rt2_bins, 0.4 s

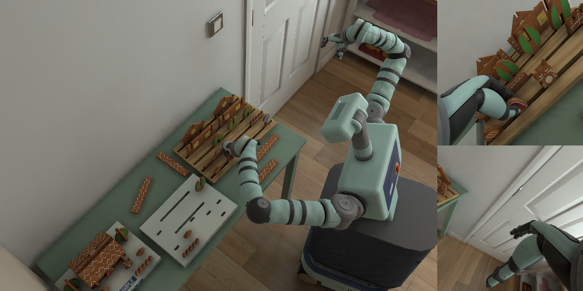R 379 -412 294, 0 0 -100, 87 -50 0, 81, tips 13 -10 103, 18 89 104, 3 90 105. L 636 82 52, 0 0 -100, -95 33 0, 6, tips 13 -30 105, 18 -49 105, 4 -48 106. Base. Camera 223 1004 1647, 25 -50 -83, -92 -40 -4

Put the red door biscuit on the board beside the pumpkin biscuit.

0 128 128 128 128 128 128 0 128 128 128 128 128 128 128 128 128 128 128 132 128 128 128 255 129 122 126 128 130 127 128 129 127 128 128 128
